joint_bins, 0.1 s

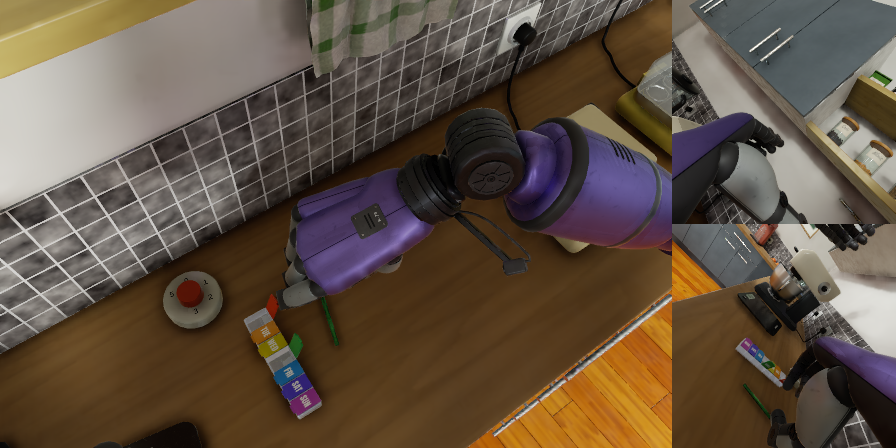R joints 38 41 -29 103 68 -66 -35, 802 -302 66, 27 4 -96, 43 89 16, 25, tips 28 47 200, 28 119 202, 11 76 129, -17 70 115, -37 68 104. L joints 22 -10 -12 130 -1 -51 78, 795 94 484, 64 -77 6, -75 -64 -20, 168, tips 26 19 216, 37 -182 218, 7 -183 219, -22 -184 213, -49 -181 180. Torso joints 521. Camera 571 -28 857, 31 -41 -86, -80 -60 -1

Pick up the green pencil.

133 126 126 121 133 121 130 37 128 128 128 128 128 128 129 128 128 128 128 128 128 128 128 128 128 128 128 128 128 128 255 128 128 128 128 128 128 128 128 128 128 128 128 128 128 128 128
